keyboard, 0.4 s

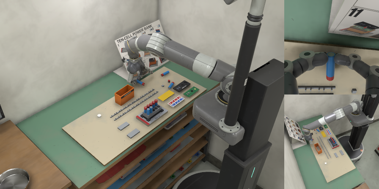R -38 1243 1661, 7 99 9, 62 -12 78, 10, tips 0 -19 157, 30 116 164, 0 15 159, -30 116 164. Base. Camera 1278, 0 63 77, 100 0 0

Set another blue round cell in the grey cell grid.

> d18 r78 s42 k12 q20 j9 x10 thumb 0 1 0 index 0 -10 6 middle 0 -2 0 ring 0 -9 6
